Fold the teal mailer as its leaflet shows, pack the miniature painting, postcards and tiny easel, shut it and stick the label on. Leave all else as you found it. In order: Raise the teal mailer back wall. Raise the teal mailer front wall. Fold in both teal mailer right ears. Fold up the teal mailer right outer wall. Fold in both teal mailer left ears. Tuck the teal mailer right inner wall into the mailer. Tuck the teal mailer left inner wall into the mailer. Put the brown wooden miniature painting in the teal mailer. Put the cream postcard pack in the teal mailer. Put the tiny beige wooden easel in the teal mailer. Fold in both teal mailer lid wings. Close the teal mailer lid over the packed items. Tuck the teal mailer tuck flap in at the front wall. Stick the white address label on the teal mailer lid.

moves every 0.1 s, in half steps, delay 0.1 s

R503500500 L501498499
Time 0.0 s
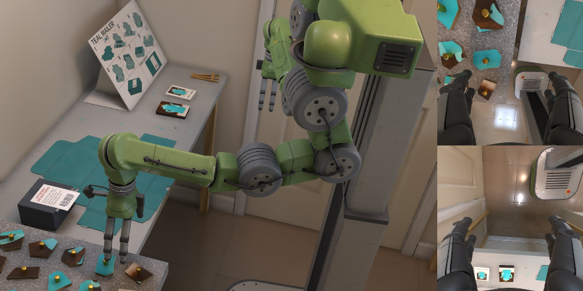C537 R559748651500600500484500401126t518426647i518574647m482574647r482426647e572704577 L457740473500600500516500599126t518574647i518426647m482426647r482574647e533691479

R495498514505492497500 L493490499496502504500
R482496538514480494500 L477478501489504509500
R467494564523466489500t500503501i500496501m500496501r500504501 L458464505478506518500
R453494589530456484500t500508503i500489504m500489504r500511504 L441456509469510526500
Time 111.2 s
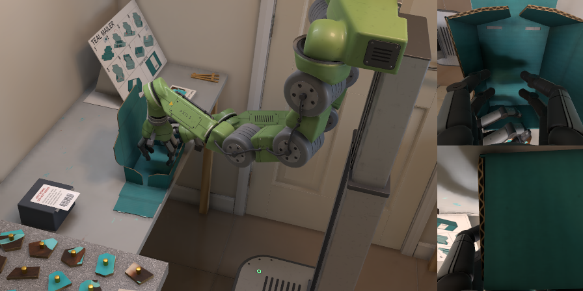C537 R466770615410539519479499402005t518481646i518501643m482497637r482485646e598737610 L467767586499599514402496521049t518527646i518461648m482467647r482526646e531718534

L486464442531502493500t500504500i500504499m500500499r500505500
L484480434531502493500t500506500i500498500m500495500r500506500
L483494432529500492500t500503500m500497500
L485508430529500492500t500509500i500492500m500491500r500509500
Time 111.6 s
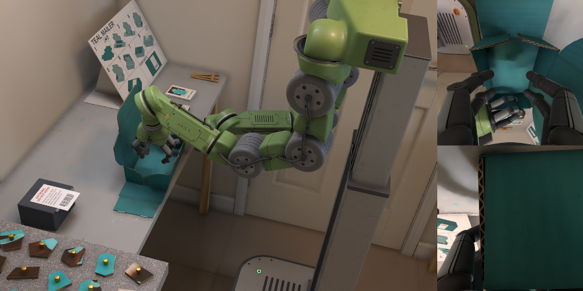C537 R466770615410539519479499402005t518481646i518501643m482497637r482485646e598737610 L466760575502594534402494521054t518535646i518465647m482465646r482534647e533719526

R509558504 L483518426529502492500t500502500i500498500m500498500r500503500
L485526432527502492500t500506500i500494500m500494500r500506500
L486528442523500494500t500502500i500497500m500498500r500503500
L485534454521500494500t500508500i500492500m500492500r500508500
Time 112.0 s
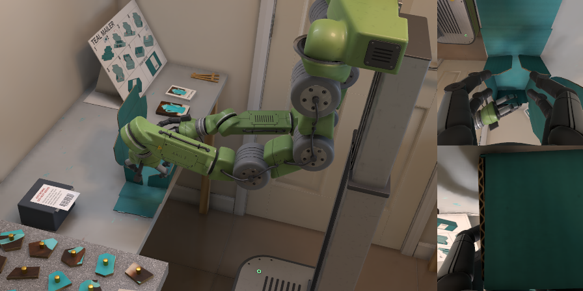C537 R466770615410539519479499402005t518481646i518501643m482497637r482485646e598737610 L464762560507584554402495521065t518541646i518460647m482459647r482540647e534721518

L485538467519500495500t500502500i500497500m500498500r500503500
L487544477515500494500t500506500i500493500m500493500r500507500
L489546484511502495500t500502500i500497500m500497500r500503500
L491542496509502495500t500508500i500492500m500492500r500508500
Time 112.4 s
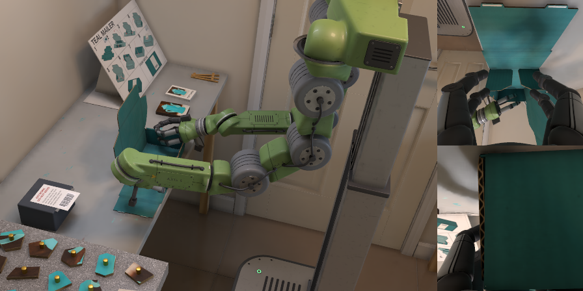C537 R466770615410539519479499402005t518481646i518501643m482497637r482485646e598737610 L462769552510575566402496520077t518547647i518454647m482454647r482546647e531722513

L491534511509500493500t500502500i500498500m500498500r500502500
L491528521507500494500t500506500i500493500m500493500r500507500
L492524525505502495500t500501500i500498500m500498500r500502500
L494520529505502496500t500507500i500493499m500493500r500507500
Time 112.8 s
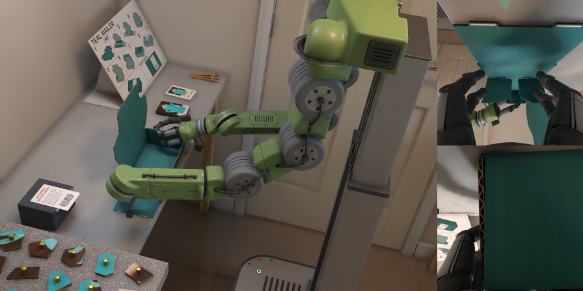C537 R466770615410539519479499402005t518481646i518501643m482497637r482485646e598737610 L461776553514569571402498521088t518552647i518448647m482448647r482552647e528723513

L497520532505500496500t500501500i500499500m500499500r500501500
L501520535507500496500t500506500i500495500m500494500r500506500
L504520538510500497500t500501500i500501501m500499500r500501500
L507520540510498497500t501506500i500496501m500493500r500508500
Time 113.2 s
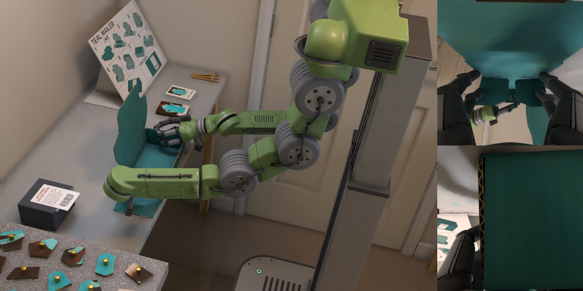C537 R466770615410539519479499402005t518481647i518501643m482497637r482485646e598737610 L461777558517566573403500523101t518557646i518440646m482443647r482556647e525723514

L506518538507498496500t501502500i500501501m500496500r500504499
L506518528t502507500i500496501m500488499r500510499
L504516515t502502500i500500501m500490499r500506499
L505514509t502507500i500495501m500483498r500513499
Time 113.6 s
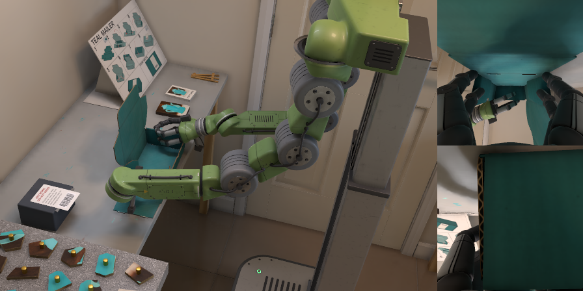C537 R466770615410539519479499402005t518481647i518501643m482497637r482485646e598737610 L461777563517562577402499522111t517563646i518436646m482444648r482559647e525724515

L504512507t501503500i500498501m500485497r500509498
L504512505t501508499i500492500m500478495r500515497
L501510504t501506499i500494499m500478494r500513496
L501508502t501510498i500488498m500471491r500520495
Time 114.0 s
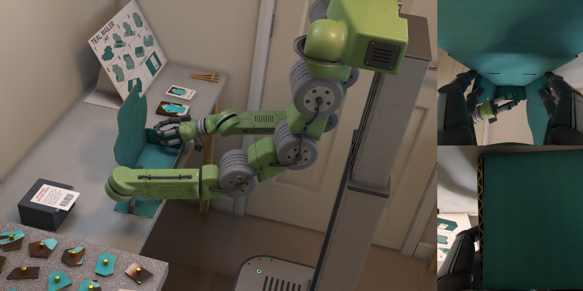C537 R466770615410539519479499402005t518481647i518501643m482497637r482485646e598737610 L461777563517562577403500522116t519567647i518435648m482443649r482562648e525724515

R509560504 L502508501t500503500i500491498r500519495
L502508499t500504499i500486496m500465486r500527491
R509562504 Lt499500501i500495499m500461484r500528489
Li500499500m500459483r500530487
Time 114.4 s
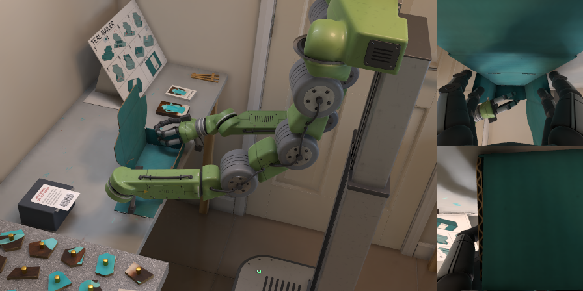C537 R466770615410538519479499402005t518481647i518501643m482497637r482485646e598737610 L461777563517561577402500522126t519575645i518423645m482443651r482562651e525724515

R509564504 Li500504501m500458481r500533485
Lm500457478r500536483
Lm500454475r500538482
Lm500451472r500539479
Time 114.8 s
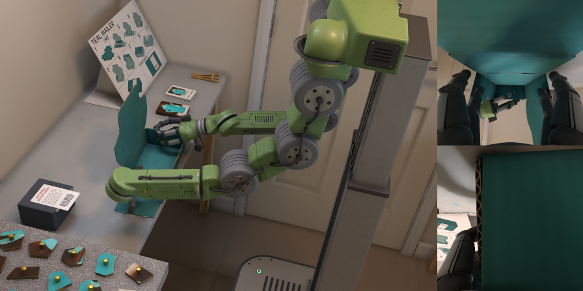C537 R466770615410538519479499402005t518481647i518501643m482497637r482485646e598737610 L461777563517561577402500522126t519575646i518425646m482442653r482561652e525724515

Lm500449469r500541477
L498508501r500543475
L496506493496502499500r500545472
L495504483492502500500r500547470
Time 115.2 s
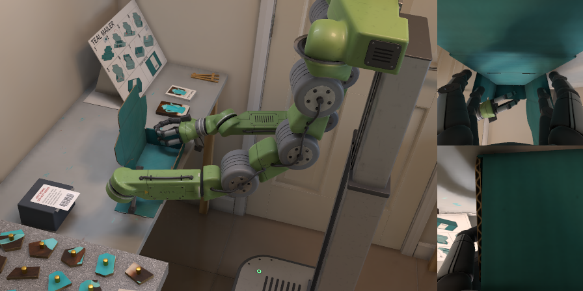C537 R466770615410538519479499402005t518481647i518501643m482497637r482485646e598737610 L461777563516561577402499521126t518575646i518426646m482443652r482562653e525724514

L493502469490500501500m500448470r500545471
L493500458490500501500t500501499i500499499m500446468
L493502467492500500500m500446468r500542473
L495504483i500499500m500466479r500525483
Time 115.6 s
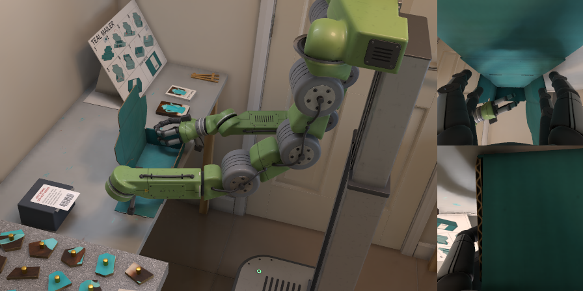C537 R466770615410538519479499402005t518481646i518502644m482497637r482485646e598737610 L461776558516566574402500521126t518575646i518426646m482429648r482573649e526723514

L495506497t500505497i500494497m500513508r500493503
L495508505t500509495i500491495m500519514
L494508508t500511493i500489493m500516510r500492503
L496510507i500491494r500498499
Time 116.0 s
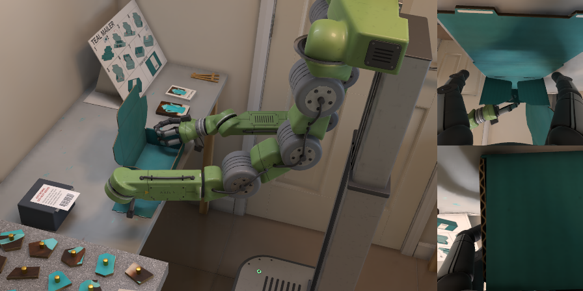C537 R466770615410538519479499402005t518481646i518501643m482497637r482485646e598737610 L461777555516567573402500521126t519580643i518421643m482406635r482590638e526723513

L496512507t500509493i500489493m500497497r500505496
L496512509t500502498i500497498m500500499r500501499
Lt500506496i500494496m500494496r500506496
L495506505t500505496i500494496m500494496r500506496
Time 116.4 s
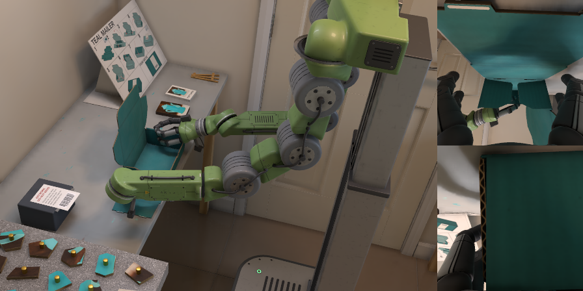C537 R466770615410538519479499402005t518481646i518501643m482497637r482485646e598737610 L461778557516567573402500521126t519591636i518410636m482410636r482590636e526724513

hold
hold
Lt500501499
hold
hold
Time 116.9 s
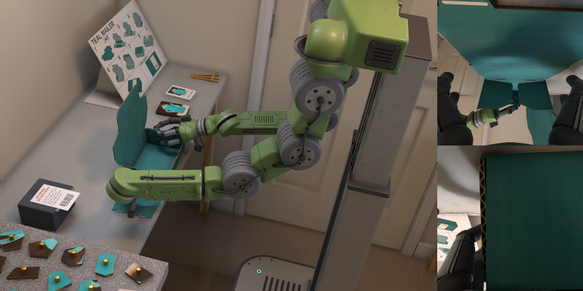C537 R466770615410538519479499402005t518481646i518501643m482497637r482485646e598737610 L461778557516567573402500521126t519596632i518404633m482404633r482596633e526724514

hold
L493506504
L489508505
hold
L492506502
hold
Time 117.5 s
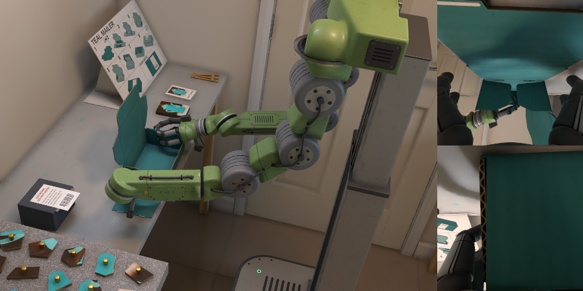C537 R466770615410538519479499402005t518481646i518501644m482497637r482485646e598737610 L461779557516567573402500521126t519596632i518404633m482404633r482596633e526724514

hold
L495504512502500499500
L496506522506502498500t500499500m500501500
L497508532508502498500t500499501i500501501r500499501
L495508535507502496500t500498502i500503501m500502501r500497501
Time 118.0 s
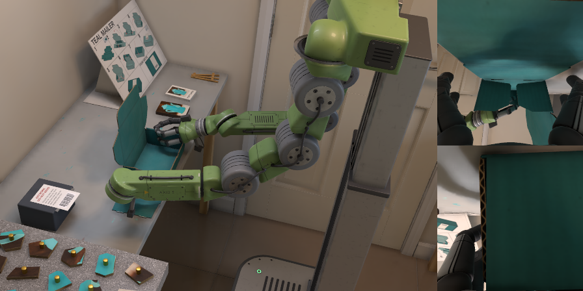C537 R466770615410538519479499402005t518481646i518501644m482497637r482485646e598737610 L461779559516565574402500522126t519595632i518404633m482405633r482596633e525724514

L495508526505502496500t500497503i500506504m500505504r500494504
L494504514t500498502i500501501m500503502r500499501
L495504505502500499500t500498501i500501500m500501500r500499500
L496502501t500491505i500512506m500512506r500488506
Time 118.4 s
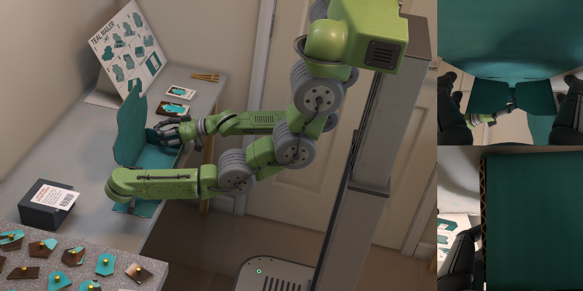C537 R466770615410538519479499402005t518481646i518501643m482497637r482485646e598737610 L461780564518562576403500523126t518593634i518408635m482409636r482592635e523724515

L495502497t500482509i500528512m500526511r500472512
L493500498t500500501i500501501m500500501r500499501
L493502498t500500501i500498500m500497500r500506497
L495502497t500500502i500494499m500495499
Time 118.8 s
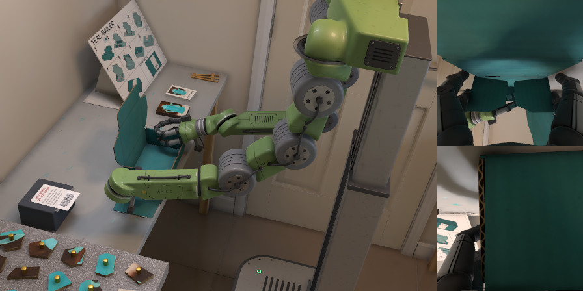C537 R466770615410538519479499402005t518481646i518501643m482497637r482485646e598737610 L461779564518561577403500523126t518582640i518424643m482422642r482582641e524724515

L493500498t500490507i500496499m500497499
L494502500t500493504i500511505m500512506r500487507
Lt500480506i500534510m500535510r500464513
L494504502t500497502i500505503m500504503r500498502
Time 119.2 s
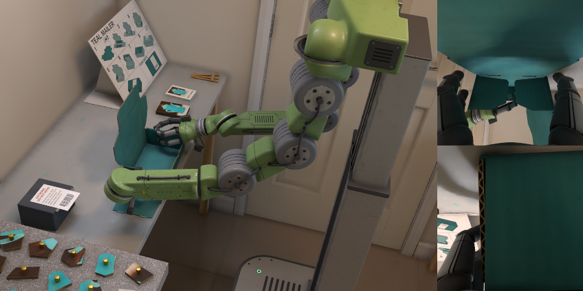C537 R466770615410538519479499402005t518481646i518501643m482497637r482485646e598737610 L461778563518561577403500523126t518579644i518417641m482417641r482587638e524723515

Lt500502500i500497500m500495498r500506497
Lt501499500i500518504m500519505r500489504
Lt501483504i500542505m500543507r500468510
L494504502t500467505i500561498m500562501r500447509
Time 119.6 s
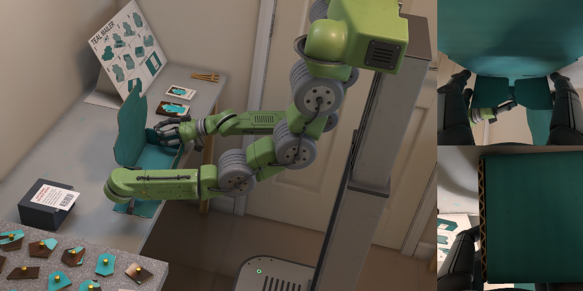C537 R466770615410538519478499402005t518481646i518501643m482497637r482485646e598737610 L461778563518561577403500523126t518576645i518428646m482425645r482583641e524723515

Lt500473505i500550500m500551502r500456509
Lt501487503i500537502m500537503r500468508
Lt501495501i500522502m500524503r500481506
Lt501500500i500514503m500517503r500488505
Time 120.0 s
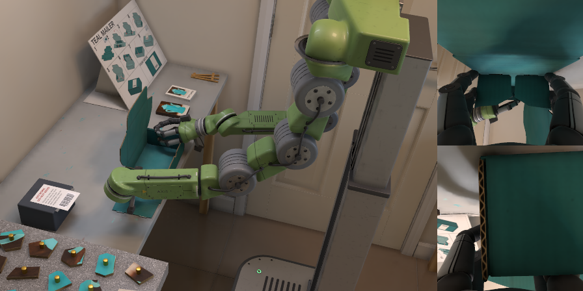C537 R466770615410539520478499402005t518481646i518502644m482497637r482485646e597737610 L461777562518562577403500523117t517569647i518436648m482433648r482579643e524723515

Lt501504499i500509502m500511502r500493503
Lt501506498i500506502m500508502r500496502
R509560504 Lt501506498i500505501m500506501r500497501
R509552504 Li500502501m500504501r500496502
R507542504 L493506504t501503499i500497500m500499500r500494503
R505528505 L495504504t501501501i500494500m500497500r500493504
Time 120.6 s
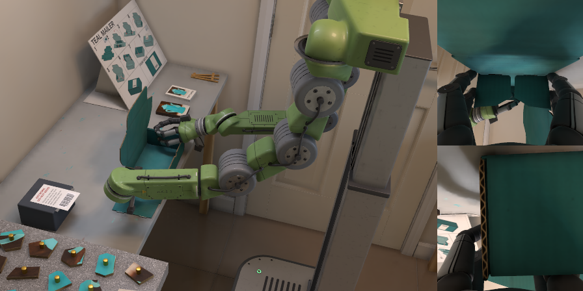C537 R466770615410540519478499402005t518481646i518502644m482497638r482485646e597737610 L461778562518562577403500523123t517572646i518434647m482431647r482579643e524723515

R503514503 L497502503t501500501i500494499m500497500r500493504
R502508501 L501500502i500496499r500492504
R502504501 L505500503t502502499
R506504498 L510502499t501498501i500505502m500506502r500497502
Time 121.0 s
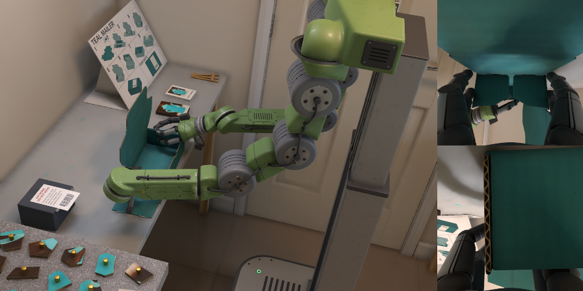C537 R466770616412543519478499402005t518482646i518503644m482497639r482487646e598736610 L460777563518562577403500523126t517571647i518427646m482426646r482577645e525724514

R511504495 L513502496t501493502i500512504m500513504r500492503
R516504491 L517502493t500489503i500517505m500518505r500486505
R520504488 L521502492m500516504
R522504488 L523502492r500486505
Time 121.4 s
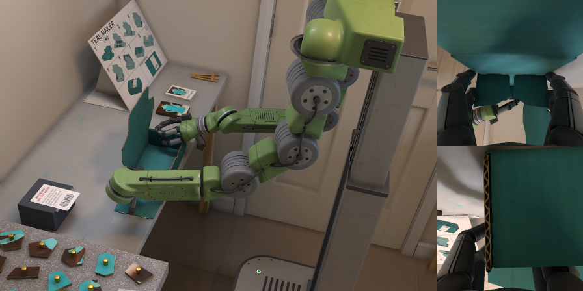C537 R468770615412543519478499402005t518482646i518503644m482497639r482487646e599736611 L463777561518561577403500523120t518568648i518432648m482430648r482578645e527724514

R523504487i500489494m500499500 L523502492t501495501i500510502m500512503r500487504
R523504487 L521502492t501497501i500507502m500509503r500489504
R522504488 L519502493t501499500i500505501m500507502r500491503
R518504489 L515502494t501500500i500503500m500505501r500493502
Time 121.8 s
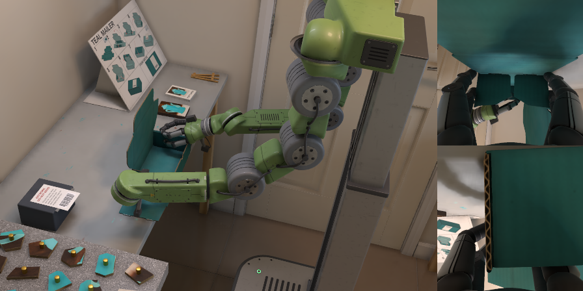C537 R472770613412543519478499402005t518482646i518503644m482497639r482487646e603736612 L467777559518562577403500523118t517567648i518433649m482431648r482578644e531725514

R512504492t500508497i500492496r500510496 L511502495t501501500i500502500m500504501r500494502
R507502496499500498500t500503499i500497499r500504499 L506502498500498500500t501501500i500501500m500503501r500495502
Rt500499500i500501500m500501500r500499500 Lt501502500i500500501m500502501r500496502
R502498499t500499500i500501500r500498500
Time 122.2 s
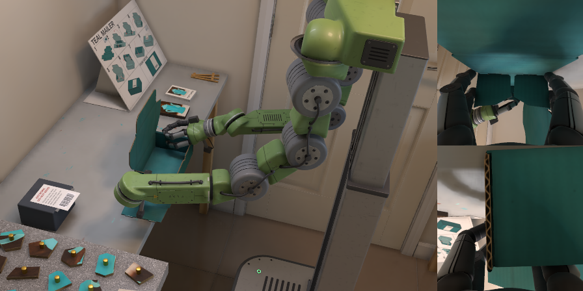C537 R474770612412543519478498402006t518482646i518504645m482497639r482486646e605735612 L468777558518562577403500523119t517568648i518432648m482430647r482579644e533726513

R501496502499500496500t500501500i500499500r500500499 L500502500t501500500i500502501m500504502r500494503
R499496504500500494500t500500499i500500499r500500499 Lt501497501i500507502m500508503r500490504
R497496505500500492500t500498500i500502500m500503501r500498500 L501502502t501495501i500510502m500512503r500487505
R497496505500500492500t500491500i500513500m500515504r500492501
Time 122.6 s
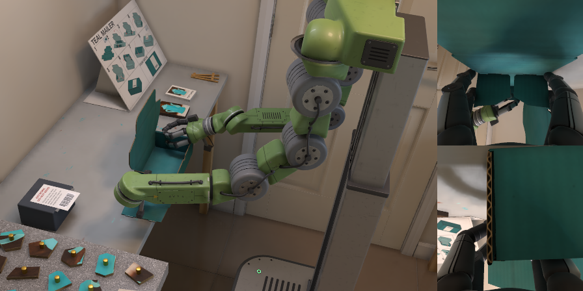C537 R473770612413546519478499402009t518481646i518506645m482498639r482485645e604735612 L468777558518562577403500523119t517567649i518432648m482430648r482578644e533726513

R499498502500500494500i500521501m500521506r500491501
R501498502501500496500t500496500i500518501m500520505 Lt501498501i500507502m500509503r500489504
Rt500501500i500510501m500514504 Lt501499500i500505501m500507502r500491503
Ri500502500m500508502r500498500 Lt501500500i500503501m500505502r500493503
